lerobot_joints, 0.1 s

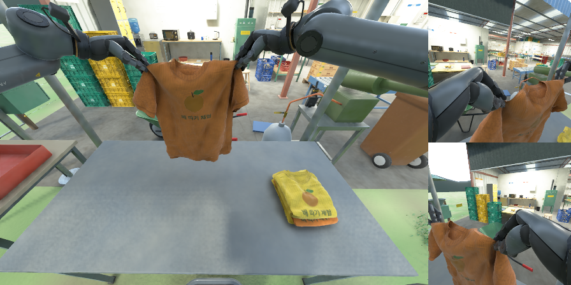R joints 101 81 -77 109 100 -31 60, 638 -77 556, 13 69 -71, 95 12 29, 0, tips 15 38 124, 24 47 124, 6 50 126, -13 48 121. L joints 91 90 -83 83 -22 43 173, 639 221 548, 7 -75 -66, -96 14 -26, 0, tips 14 -39 124, 24 -48 124, 6 -51 125, -13 -47 121. Torso joints 708. Base. Head 0 42. Camera 134 0 670, 74 0 -67, 0 -100 0
{"right_j1.pos": 101.4, "right_j2.pos": 80.7, "right_j3.pos": -76.6, "right_j4.pos": 108.7, "right_j5.pos": 100.0, "right_j6.pos": -31.5, "right_j7.pos": 59.5, "right_grip.pos": 0, "right_thumb_x.pos": 14.9, "right_thumb_y.pos": 37.6, "right_thumb_z.pos": 123.5, "right_index_x.pos": 23.5, "right_index_y.pos": 47.5, "right_index_z.pos": 123.9, "right_middle_x.pos": 5.6, "right_middle_y.pos": 49.8, "right_middle_z.pos": 126.0, "right_ring_x.pos": -12.6, "right_ring_y.pos": 47.8, "right_ring_z.pos": 121.1, "left_j1.pos": 90.9, "left_j2.pos": 90.0, "left_j3.pos": -83.1, "left_j4.pos": 83.1, "left_j5.pos": -22.4, "left_j6.pos": 43.3, "left_j7.pos": 172.6, "left_grip.pos": 0, "left_thumb_x.pos": 13.9, "left_thumb_y.pos": -39.2, "left_thumb_z.pos": 124.0, "left_index_x.pos": 23.6, "left_index_y.pos": -48.1, "left_index_z.pos": 124.2, "left_middle_x.pos": 5.6, "left_middle_y.pos": -51.1, "left_middle_z.pos": 125.4, "left_ring_x.pos": -12.6, "left_ring_y.pos": -47.3, "left_ring_z.pos": 121.3, "t1.pos": 708.2, "forward.pos": 0.0, "left.pos": 0.0, "turn_left.pos": 0.0, "pan.pos": -0.1, "tilt.pos": 42.0}

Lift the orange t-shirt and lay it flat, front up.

{"right_j1.pos": 101.4, "right_j2.pos": 80.7, "right_j3.pos": -76.7, "right_j4.pos": 108.8, "right_j5.pos": 99.9, "right_j6.pos": -31.5, "right_j7.pos": 59.6, "right_grip.pos": 0, "right_thumb_x.pos": 23.2, "right_thumb_y.pos": 77.6, "right_thumb_z.pos": 101.3, "right_index_x.pos": 21.8, "right_index_y.pos": 26.2, "right_index_z.pos": 112.0, "right_middle_x.pos": 5.6, "right_middle_y.pos": 35.1, "right_middle_z.pos": 117.3, "right_ring_x.pos": -13.1, "right_ring_y.pos": 47.7, "right_ring_z.pos": 121.1, "left_j1.pos": 90.9, "left_j2.pos": 90.1, "left_j3.pos": -83.1, "left_j4.pos": 83.2, "left_j5.pos": -22.4, "left_j6.pos": 43.3, "left_j7.pos": 172.6, "left_grip.pos": 0, "left_thumb_x.pos": 23.5, "left_thumb_y.pos": -81.3, "left_thumb_z.pos": 99.7, "left_index_x.pos": 21.6, "left_index_y.pos": -24.5, "left_index_z.pos": 110.9, "left_middle_x.pos": 5.6, "left_middle_y.pos": -36.4, "left_middle_z.pos": 117.2, "left_ring_x.pos": -12.1, "left_ring_y.pos": -47.2, "left_ring_z.pos": 121.3, "t1.pos": 708.2, "forward.pos": 0.0, "left.pos": 0.0, "turn_left.pos": 0.0, "pan.pos": -0.1, "tilt.pos": 42.0}
